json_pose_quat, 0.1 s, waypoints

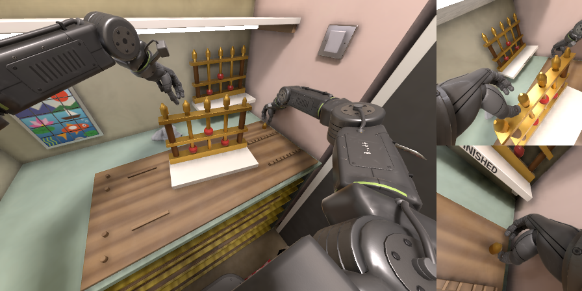R 610 -584 68, 0 1 -100, 97 -25 0, 34, tips 12 16 104, 20 62 105, 6 62 105, -9 33 55, -19 34 49. L 572 -131 296, -15 -29 -95, -87 50 -2, 32, tips 13 -17 104, 19 -61 106, 5 -62 105, -8 -34 55, -18 -33 50. Base. Camera 129 -41 489, 66 -34 -67, -46 -89 0
{"right": {"position": [0.610, -0.584, 0.068], "rotation": [0.001, -0.792, -0.610, -0.003], "gripper": 0.034, "thumb": [0.012, 0.016, 0.104], "index": [0.020, 0.062, 0.105], "middle": [0.006, 0.062, 0.105], "ring": [-0.009, 0.033, 0.055], "little": [-0.019, 0.034, 0.049]}, "left": {"position": [0.572, -0.131, 0.296], "rotation": [0.136, 0.492, -0.855, 0.089], "gripper": 0.032, "thumb": [0.013, -0.017, 0.104], "index": [0.019, -0.061, 0.106], "middle": [0.005, -0.062, 0.105], "ring": [-0.008, -0.034, 0.055], "little": [-0.018, -0.033, 0.050]}, "base": [0.000, 0.000, 0.000]}

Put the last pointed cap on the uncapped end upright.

{"right": {"position": [0.609, -0.583, 0.043], "rotation": [0.001, -0.790, -0.613, -0.002], "thumb": [0.012, 0.017, 0.104], "little": [-0.018, 0.034, 0.048]}, "left": {"thumb": [0.013, -0.018, 0.104], "little": [-0.017, -0.033, 0.050]}}
